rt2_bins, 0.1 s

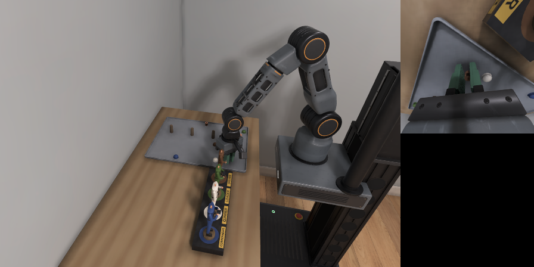R 390 115 20, 0 1 -100, 70 71 1, 14. Base. Camera 361 884 683, 15 -80 -58, -98 -21 3

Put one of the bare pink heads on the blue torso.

0 128 128 138 128 128 128 254 128 128 128
